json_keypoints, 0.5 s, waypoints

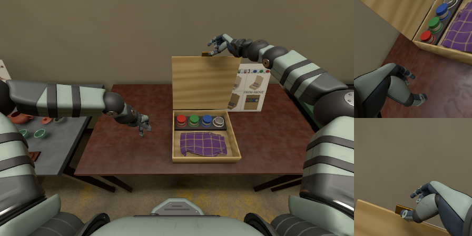R 737 -151 1206, 28 77 -58, 92 -5 38, 23, tips 12 15 104, 12 65 106, 5 37 63, -8 34 56. L 461 153 951, -22 4 -98, -95 20 22, 30, tips 13 -10 104, 13 -69 105, 5 -36 62, -8 -34 55. Base. Head 0 53. Camera 130 -1 1492, 60 0 -80, 0 -100 0
{"right": {"points": [703.3, -242.9, 1275.5, 716.7, -149.8, 1198.0, 756.4, -151.7, 1214.5], "thumb": [12.2, 15.0, 104.4], "index": [12.5, 64.7, 105.6], "middle": [5.2, 36.7, 62.6], "ring": [-8.3, 33.8, 55.7]}, "left": {"points": [487.6, 148.7, 1067.6, 437.8, 158.5, 956.0, 485.1, 148.4, 945.1], "thumb": [12.8, -10.3, 104.1], "index": [12.8, -68.6, 105.3], "middle": [5.2, -36.4, 62.3], "ring": [-8.1, -33.8, 55.5]}, "base": [0.0, 0.0, 0.000], "head": [-0.001, 0.921]}

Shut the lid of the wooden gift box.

{"right": {"points": [699.1, -234.9, 1260.7, 718.1, -142.1, 1185.4, 746.7, -143.5, 1197.2], "thumb": [12.4, 22.3, 104.4], "index": [12.6, 53.7, 105.7], "middle": [5.2, 36.4, 62.0], "ring": [-8.3, 33.8, 55.0]}, "left": {"points": [487.7, 148.9, 1067.5, 437.8, 158.7, 956.0, 485.3, 148.6, 945.0], "thumb": [12.7, -10.3, 104.4], "index": [12.8, -68.8, 105.3], "middle": [5.2, -36.3, 62.2], "ring": [-8.1, -33.8, 55.6]}, "head": [0.002, 0.920]}
